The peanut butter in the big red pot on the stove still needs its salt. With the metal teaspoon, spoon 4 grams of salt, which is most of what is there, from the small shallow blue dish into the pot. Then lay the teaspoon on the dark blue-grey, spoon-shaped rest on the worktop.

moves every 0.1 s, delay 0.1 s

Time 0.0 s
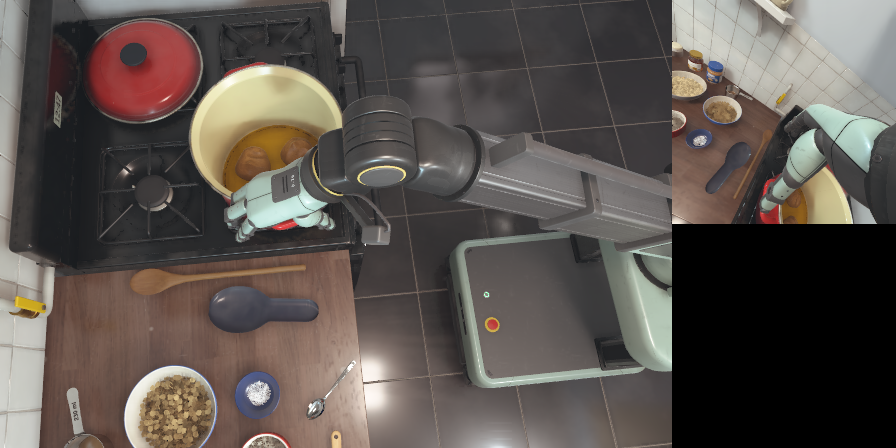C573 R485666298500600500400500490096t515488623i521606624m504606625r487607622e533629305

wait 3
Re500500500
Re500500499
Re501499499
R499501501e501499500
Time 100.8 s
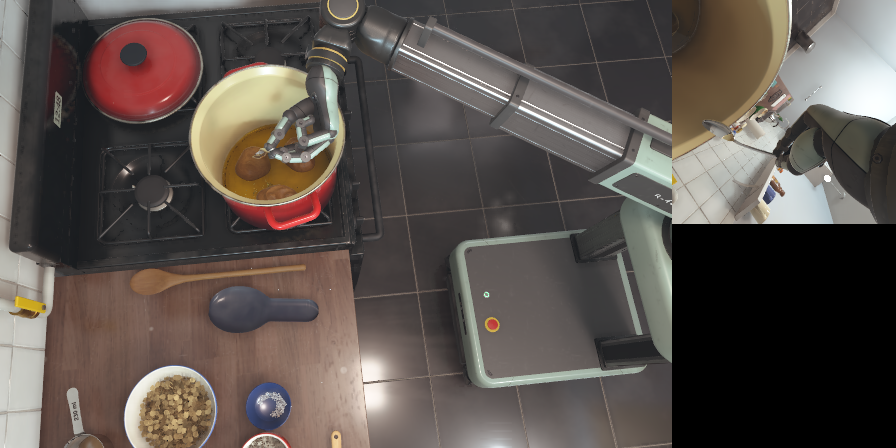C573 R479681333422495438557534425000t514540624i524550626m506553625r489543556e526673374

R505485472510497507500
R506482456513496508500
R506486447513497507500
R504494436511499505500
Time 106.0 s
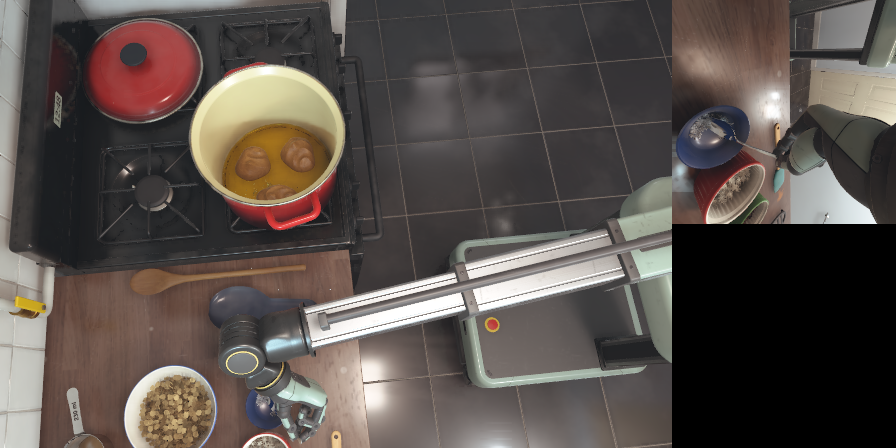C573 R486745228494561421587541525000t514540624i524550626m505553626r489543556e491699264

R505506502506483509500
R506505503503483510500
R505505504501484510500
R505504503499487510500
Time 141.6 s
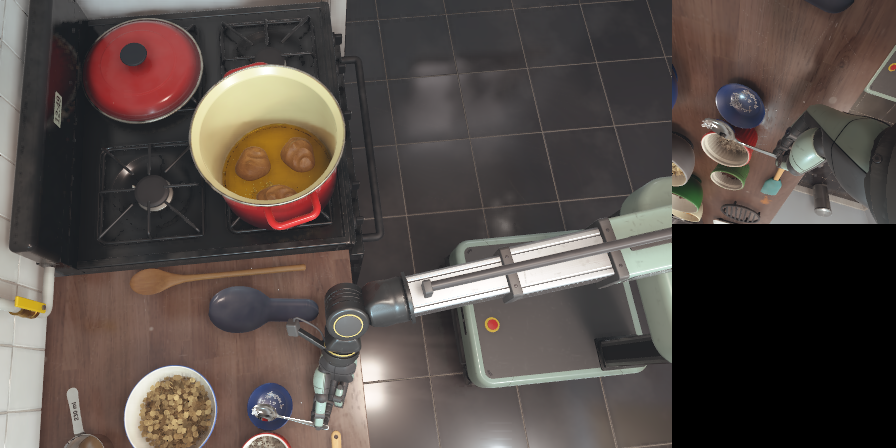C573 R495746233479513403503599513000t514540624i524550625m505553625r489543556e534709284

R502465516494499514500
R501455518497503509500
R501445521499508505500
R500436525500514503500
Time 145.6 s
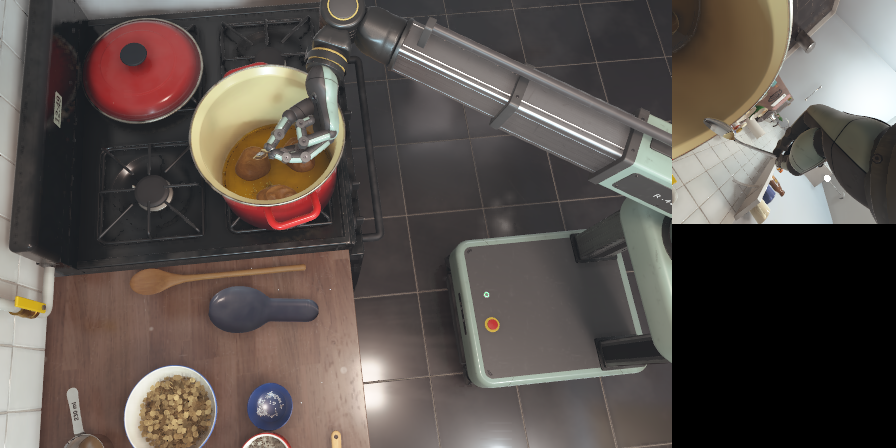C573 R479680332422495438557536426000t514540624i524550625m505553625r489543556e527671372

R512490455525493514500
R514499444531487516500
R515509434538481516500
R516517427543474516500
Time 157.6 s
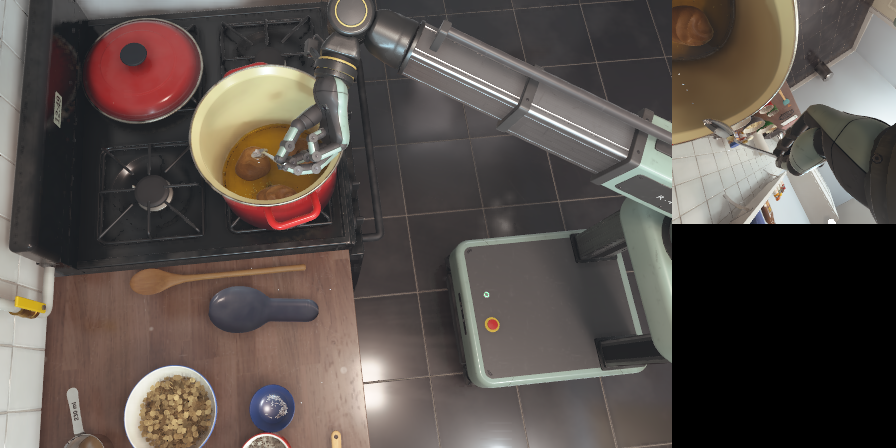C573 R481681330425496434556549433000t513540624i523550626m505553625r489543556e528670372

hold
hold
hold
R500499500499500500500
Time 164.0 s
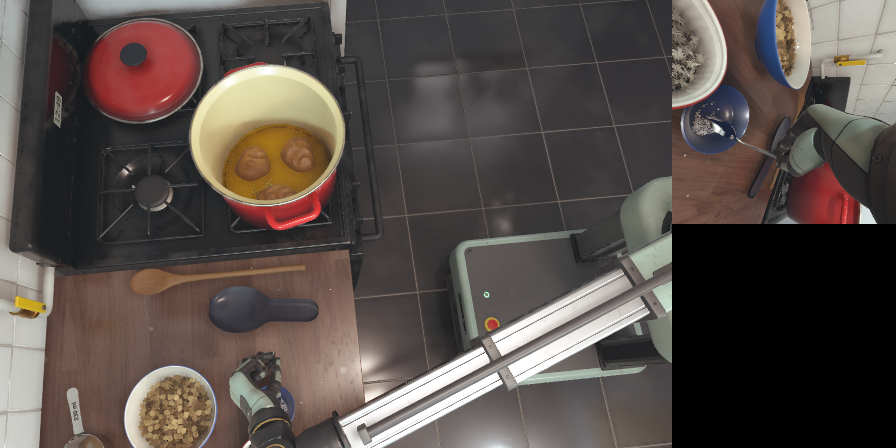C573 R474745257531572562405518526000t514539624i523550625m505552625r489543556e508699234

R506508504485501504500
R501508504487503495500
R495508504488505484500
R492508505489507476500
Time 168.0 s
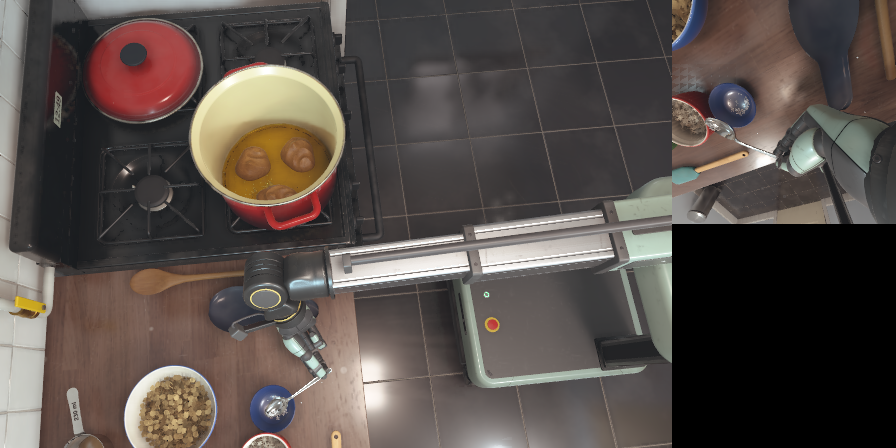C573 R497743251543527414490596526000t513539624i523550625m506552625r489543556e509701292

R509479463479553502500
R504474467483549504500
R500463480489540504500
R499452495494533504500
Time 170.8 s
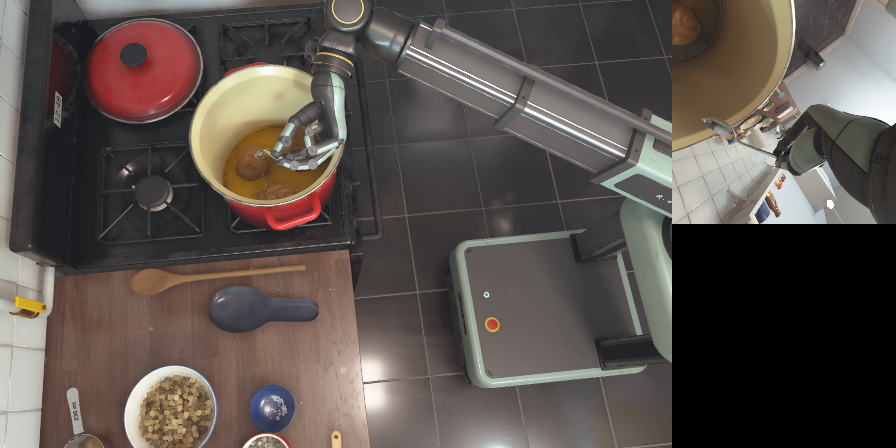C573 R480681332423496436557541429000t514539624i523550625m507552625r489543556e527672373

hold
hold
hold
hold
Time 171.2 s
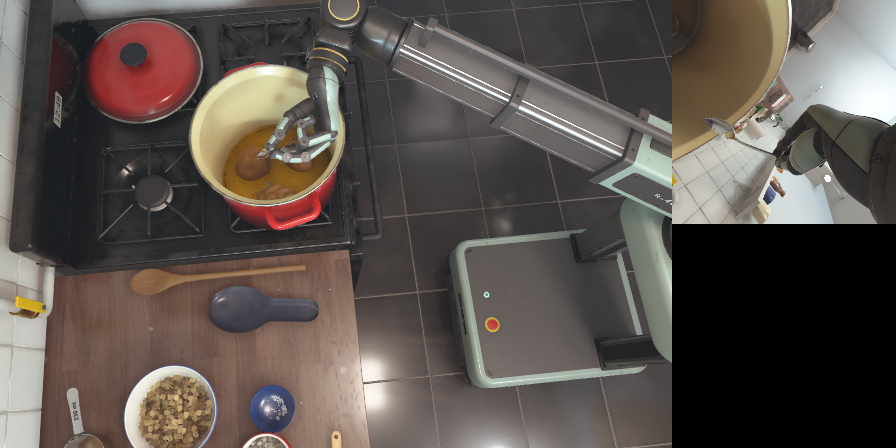C573 R479681333421496438557534425000t514540624i523550625m506552625r489543556e527673374

hold
hold
hold
hold
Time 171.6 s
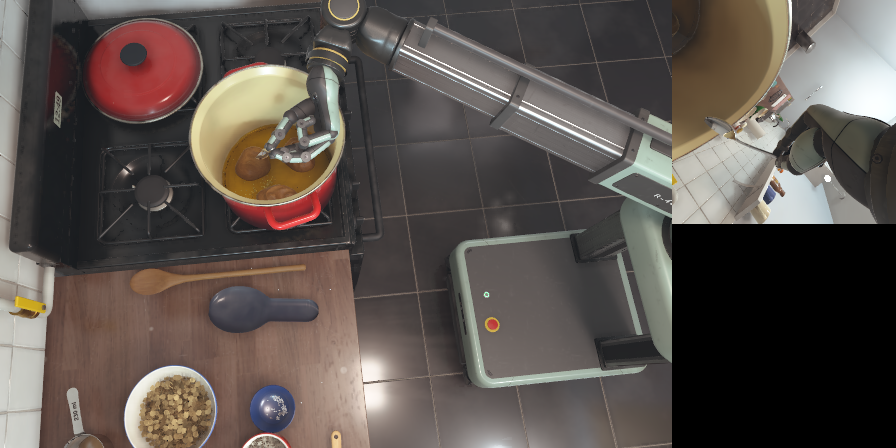C573 R479681333422495438557534425000t514540624i523550625m506552625r489543556e527673374

hold
hold
hold
hold
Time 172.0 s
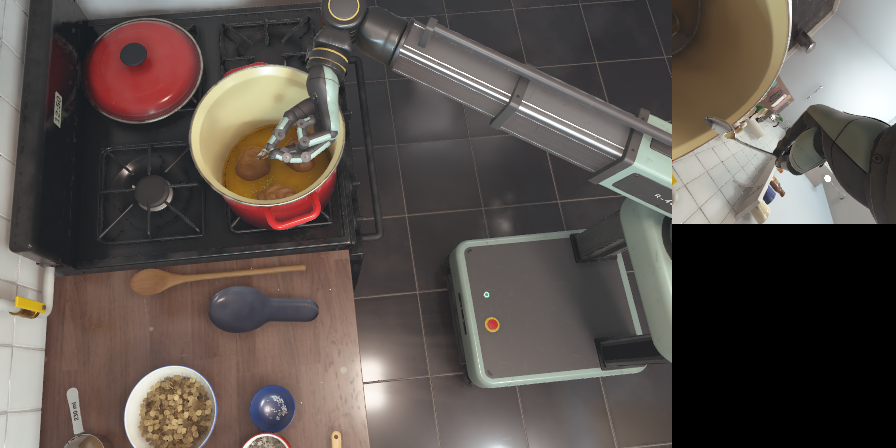C573 R479681333422495438557534425000t514540624i523550625m506552625r489543556e527673374

hold
hold
R500499500499500500500
hold
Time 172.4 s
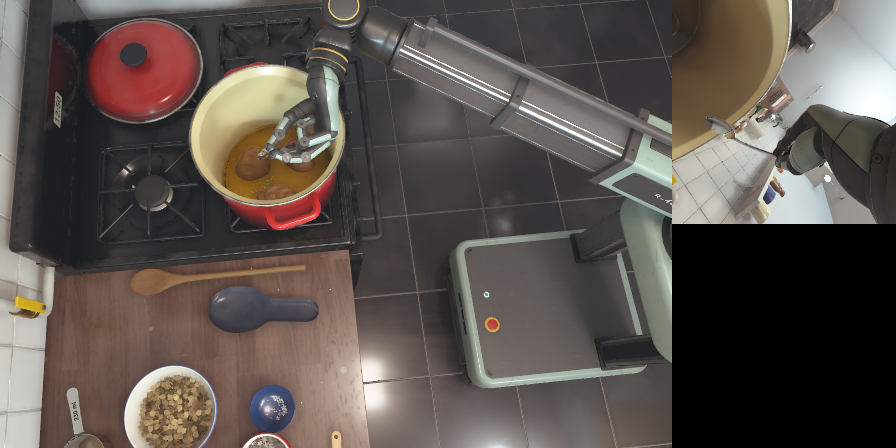C573 R479681333422495438557534425000t514540624i523550625m506552625r489543556e527673374

hold
hold
hold
hold
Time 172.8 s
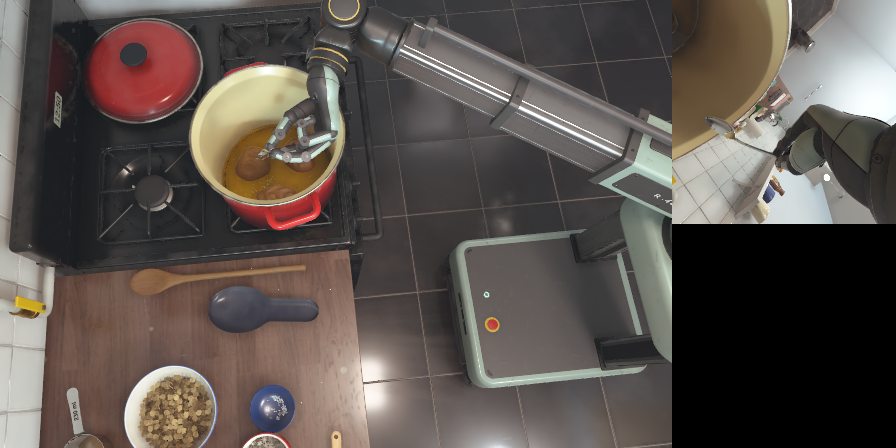C573 R479681333422495438557534425000t514540624i523550625m506552625r489543556e527673374

hold
hold
hold
hold
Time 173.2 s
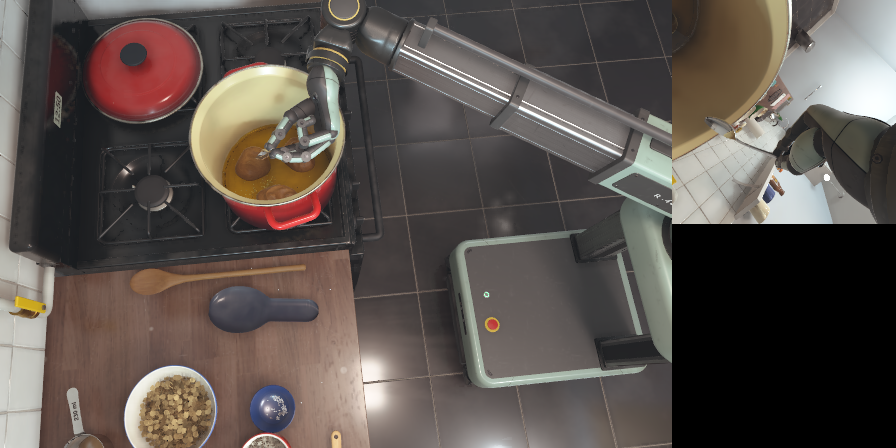C573 R479681333422495438557534425000t514540624i523550625m506552625r489543556e527673374

hold
hold
hold
hold
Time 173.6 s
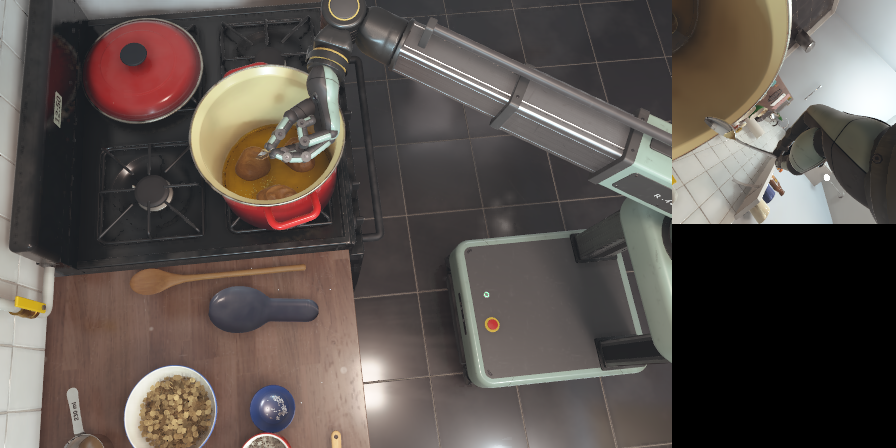C573 R479681333422495438557534425000t514540624i523550625m506552625r489543556e527673374

hold
hold
hold
hold
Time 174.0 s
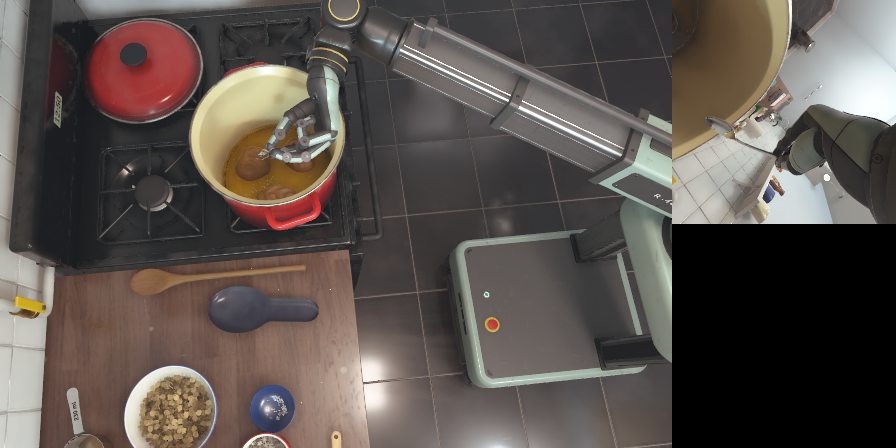C573 R479681333422495438557534425000t514540624i523550625m506552625r489543556e527673374

hold
hold
hold
hold
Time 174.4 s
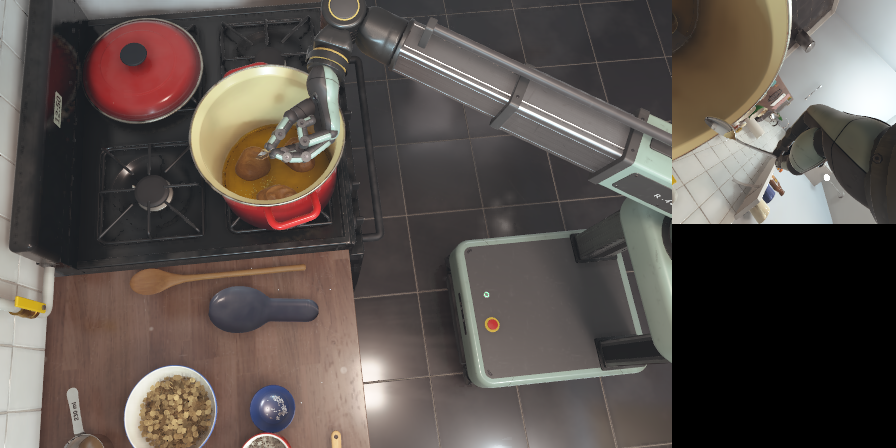C573 R479681333422495438557534425000t514540624i523550625m506552625r489543556e527673374

Ri498491496m499492495
hold
hold
hold
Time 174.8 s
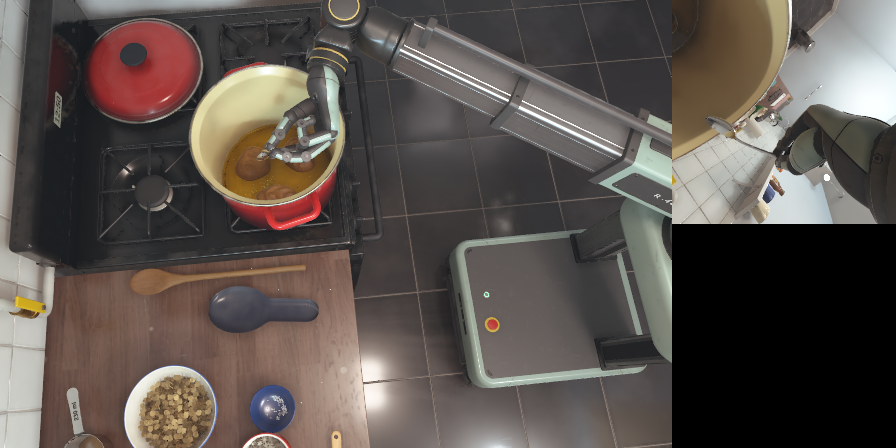C573 R479681333422495438557534425000t514540624i524550625m505552625r489543556e527673374

hold
hold
hold
hold
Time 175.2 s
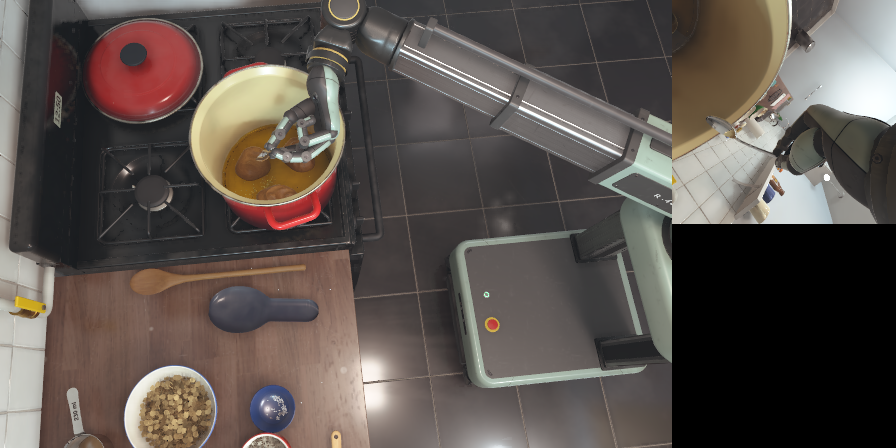C573 R479681333422495438557534425000t514540624i524550625m505552625r489543556e527673374

Ri498492497m500493497
hold
hold
hold
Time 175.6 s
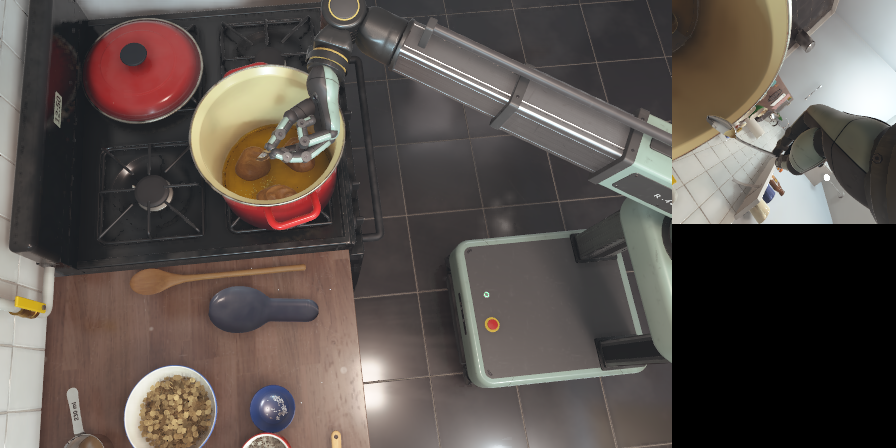C573 R479681333422495438557534425000t514540624i524550626m506553625r489543556e527673374

hold
hold
hold
hold
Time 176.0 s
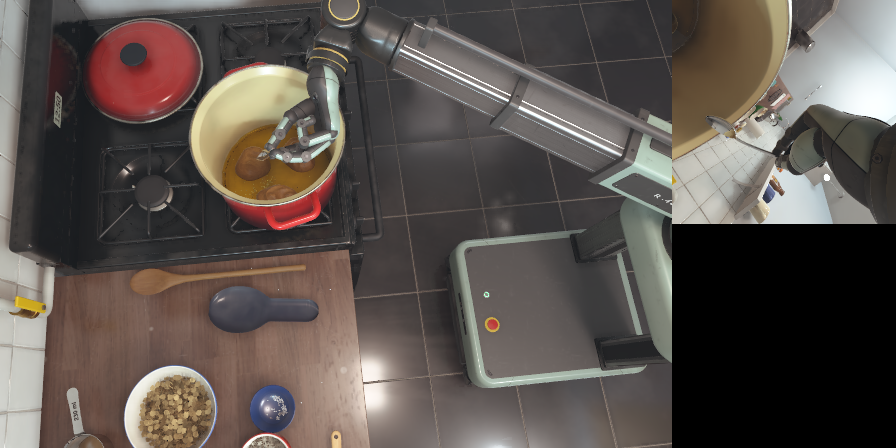C573 R479681333422495438557534425000t514540624i525550626m506553625r489543556e527673374

hold
R503493488507495504500
R506486476514490509500
R511486462521484513500
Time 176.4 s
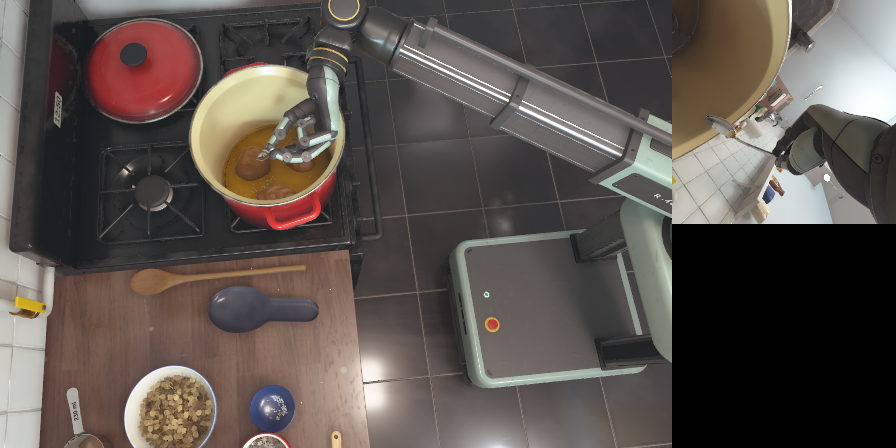C573 R480680331423495436558537427000t514540624i525550626m506553625r489543556e526670372

R514491454525480515500
R516501445528475517500
R517508438531472518500
R517515433534469519500
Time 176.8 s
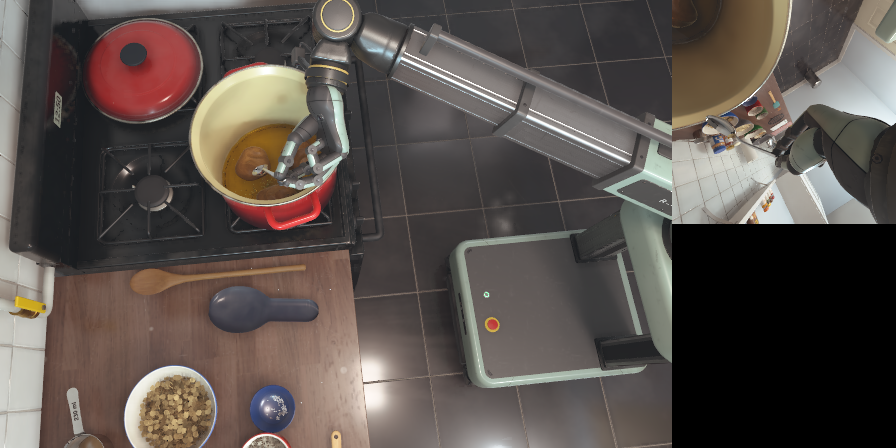C573 R485678316440503420562565455000t514540624i525550626m506552625r489543556e523660356

R517518432536466520500
R516524436537464520500
R514530442538462519500
R511536450538460517500
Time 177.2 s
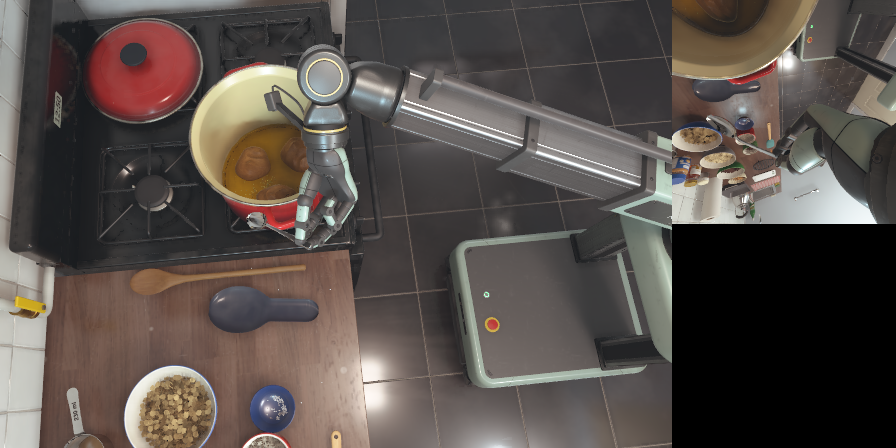C573 R492686294469526409551586508000t514540624i525550626m506552625r489543556e520653329

R507539457539459515500
R503539465539458511500
R499537471539457508500
R494534476539456505500
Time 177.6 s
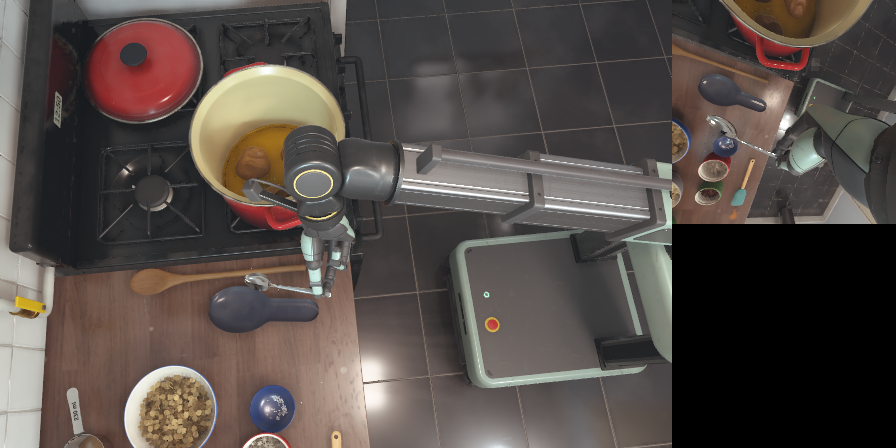C573 R496700281502561421520577560000t514540624i525550626m506552625r489543556e517653301

R490530478540456502500
R486524478540456499500i497491496m500492496
R483520478541457496500
R479515476541457494500
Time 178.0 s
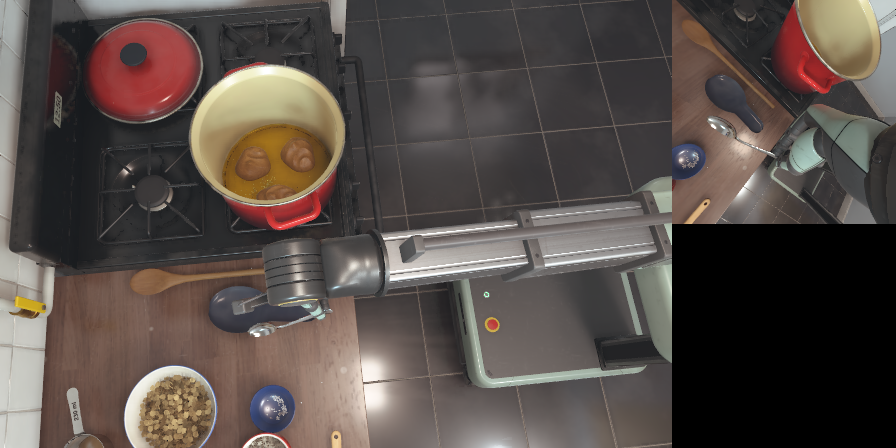C573 R494710275530588463480544588000t514540624i525550626m506552625r489543556e512659272

R477512474541457493500
R475509471541458492500
R475507468542458491500
R474506464542458491500
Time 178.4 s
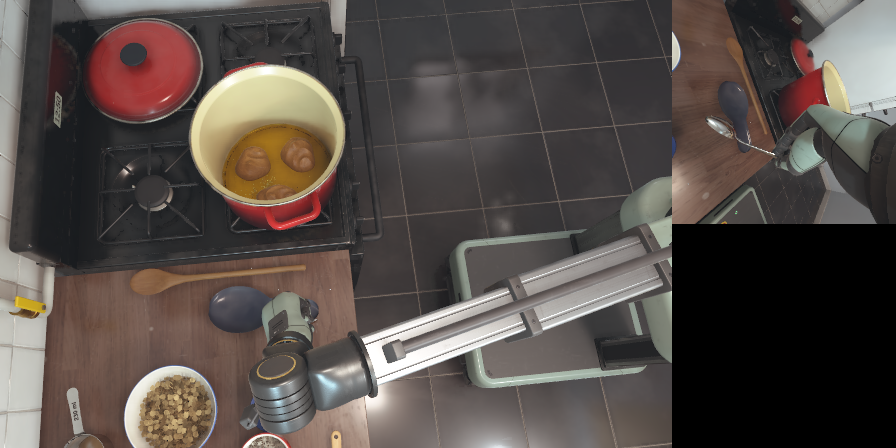C573 R488714269540589522440507580000t514540624i525550625m506552625r489543556e510670244

R474507461542459490500
R472509458542459490500
R470512457541460490500
R470516456540461490500
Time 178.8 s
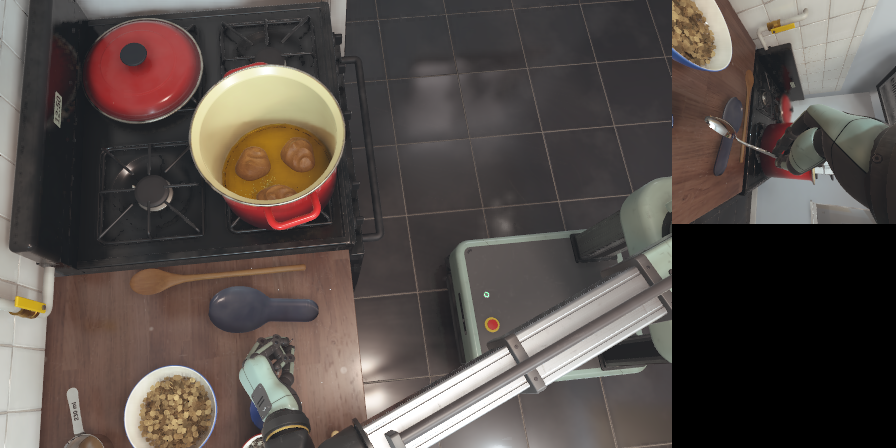C573 R479715258526562574411486543000t514540624i525550625m506552625r489543556e515688221

R473519458539462491500
R479523461536464491500
R487526466533467492500
R493528473528472493500
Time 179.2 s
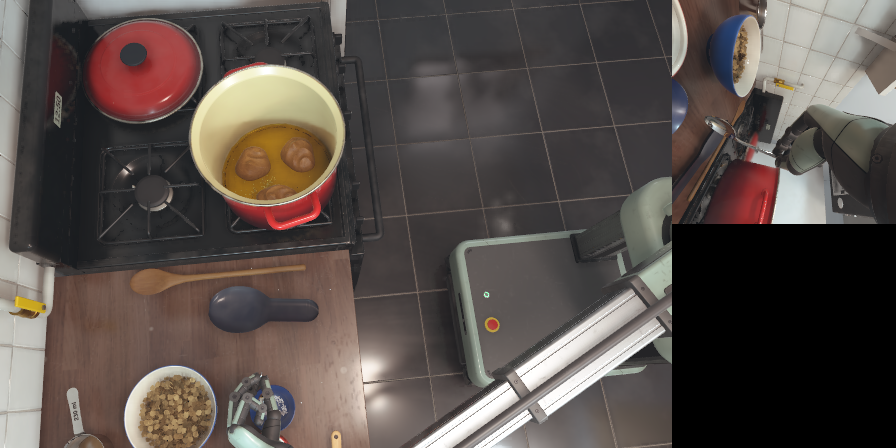C573 R470720245493522597401487496000t514540624i525550625m506552625r489543556e523708211

R496528479523477494500
R498528488515485496500
R499526495
R499522500
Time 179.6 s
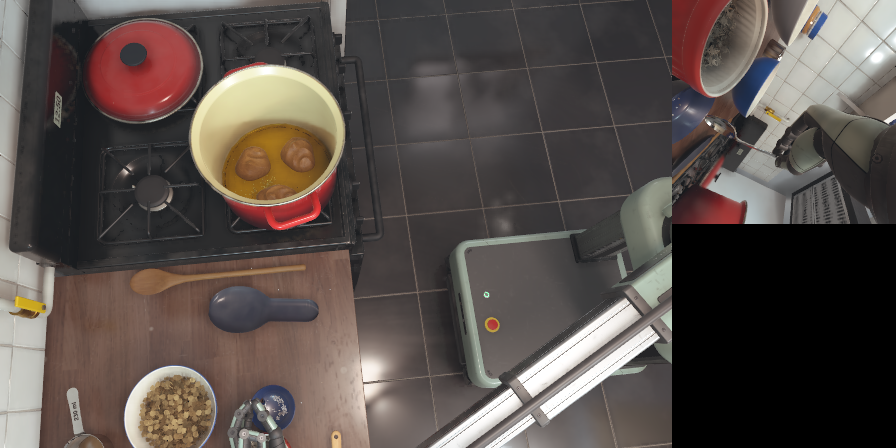C573 R468727237471499596404496471000t514540624i525550625m506552625r489543556e529722212

R499516501
R500511503499502500500
R501508504498507500500
R502506507495516500500
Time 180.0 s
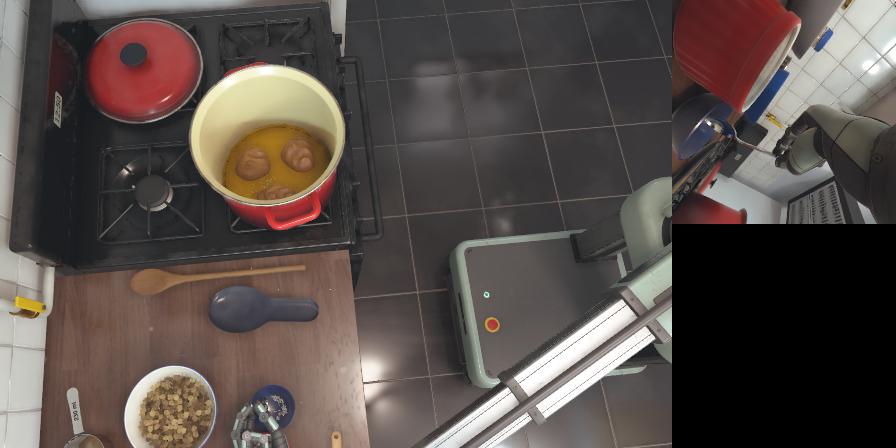C573 R468733237471498596405497470000t514540624i525550625m506552625r489543556e529726211

R503505510492524500500
R505503513489528500500t504516494m499491495
R506501516486528500500
R507500519484525500500
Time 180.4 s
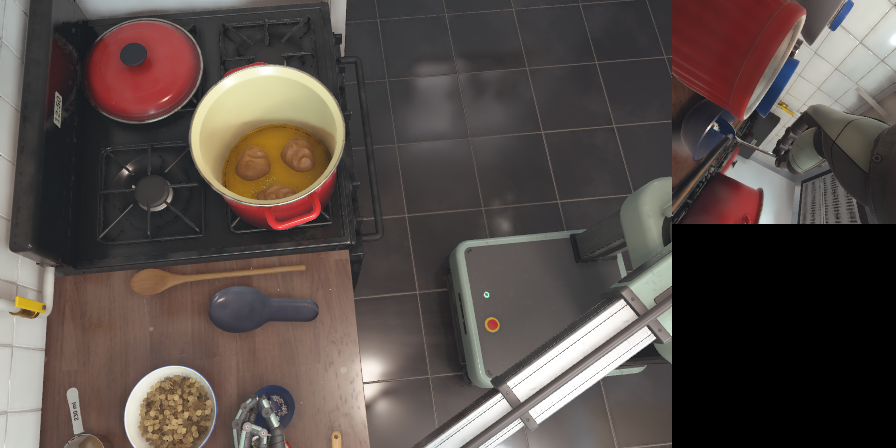C573 R470734241494507600400495495000t514540624i525550625m506552625r489543556e519723206

R506499520482523499500
R504500521479519498500
R502502523475515496500
R498506525471510493500
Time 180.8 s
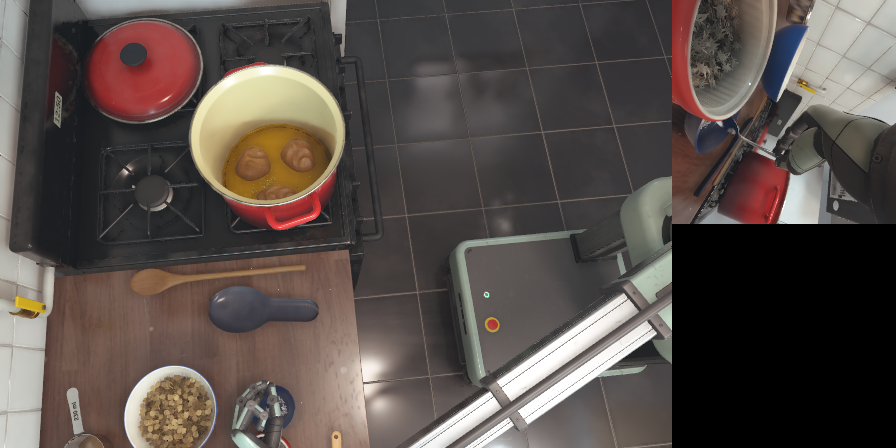C573 R473735247519527595402498520000t515540624i525551626m506552625r489543556e510714209

R495510525469506490500
R493513523468502489500
R493516520469500490500
R498516517471499496500
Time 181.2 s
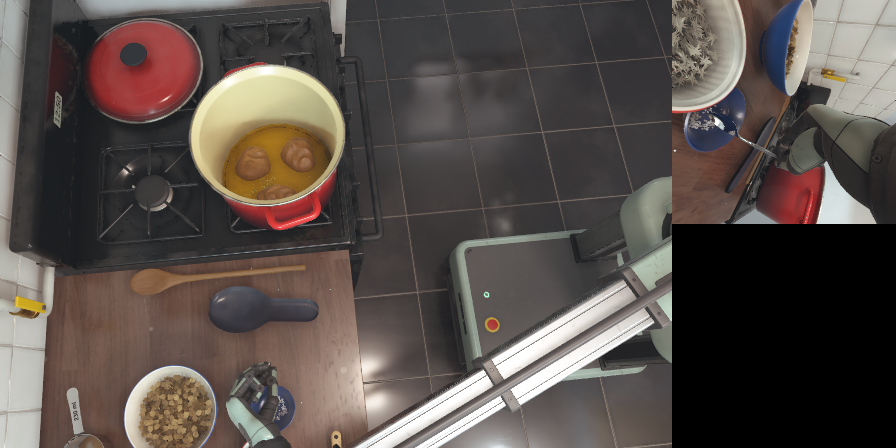C573 R472740254529553580404517524000t515540624i525550625m506552625r489543556e504702223

R504515514473499503500
R512512511477500510500
R516509508481502514500
R514507505485506508500
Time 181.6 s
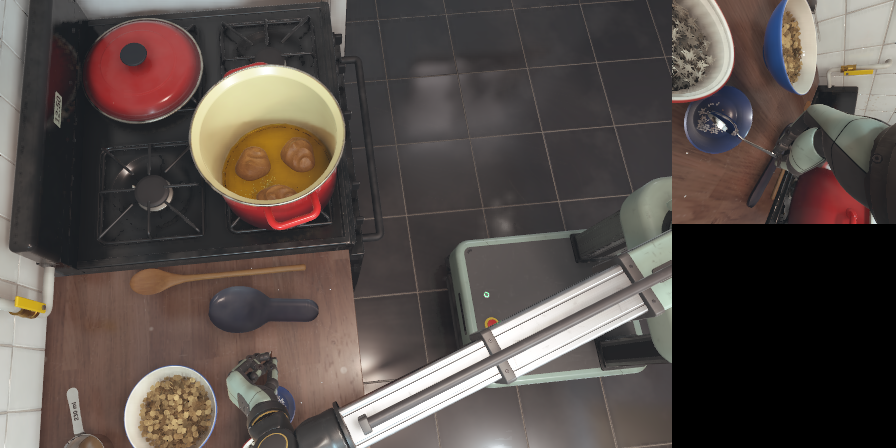C573 R473746257527574561404521517000t515540624i525550625m506552625r489543556e510699237

R509507504488510499500
R502507504490515486500
R499507504491517477500
R498505503491517473500
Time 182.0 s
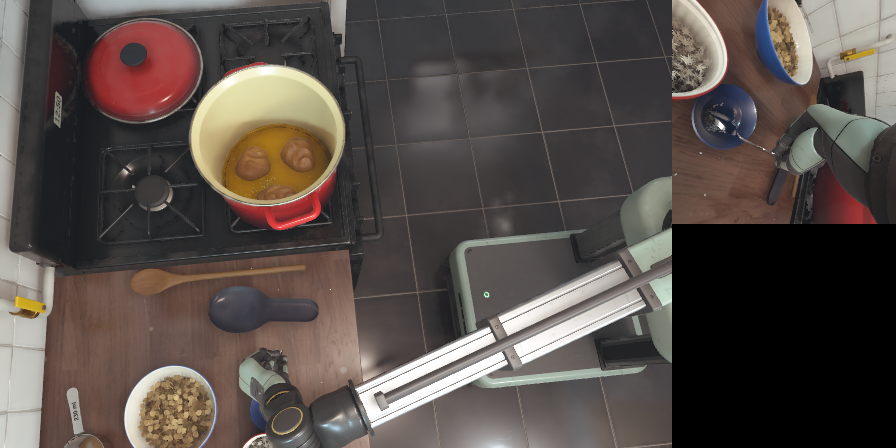C573 R476749258535581547407526526000t515540624i525550625m506552625r489543556e505697241

R500504503490516474500
R502503504488514478500
R505502505487512484500
R507503506486512489500
